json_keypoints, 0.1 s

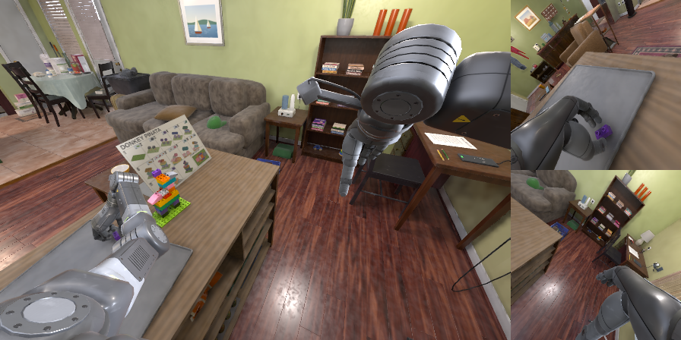R 436 7 426, 0 0 -100, 100 0 0, 96, tips 15 -12 123, 21 106 124, 4 106 125, -13 107 122, -28 104 102. L 246 721 40, 0 0 -100, 95 -32 0, 27, tips 15 -26 125, 23 -68 125, 6 -68 126, -10 -41 66, -21 -40 59. Base. Camera 72 40 662, 73 35 -59, 43 -90 0
{"right": {"points": [436.8, 7.0, 546.4, 378.4, 6.9, 426.5, 494.4, 6.8, 426.2], "thumb": [15.0, -12.1, 123.1], "index": [21.1, 105.6, 124.2], "middle": [4.0, 106.3, 125.3], "ring": [-12.5, 106.7, 121.6], "little": [-28.1, 104.4, 102.2]}, "left": {"points": [245.9, 720.8, 159.5, 267.9, 713.1, 39.5, 223.8, 728.1, 39.5], "thumb": [15.0, -26.1, 124.6], "index": [23.3, -67.9, 125.4], "middle": [5.9, -67.5, 125.6], "ring": [-9.8, -40.7, 65.7], "little": [-21.1, -39.5, 59.2]}, "base": [0.0, 0.0, 0.000]}

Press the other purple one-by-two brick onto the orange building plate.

{"right": {"points": [436.7, 7.3, 546.4, 378.4, 7.1, 426.6, 494.4, 7.0, 426.3], "thumb": [14.9, -12.0, 123.1]}, "left": {"points": [245.8, 721.2, 148.2, 263.7, 715.0, 28.3, 228.2, 727.0, 28.2], "thumb": [15.0, -31.1, 124.6], "index": [23.3, -62.9, 125.4], "middle": [6.0, -61.5, 125.6], "ring": [-9.8, -40.7, 65.0], "little": [-21.7, -39.7, 58.7]}, "base": [-0.1, 0.1, 0.000]}
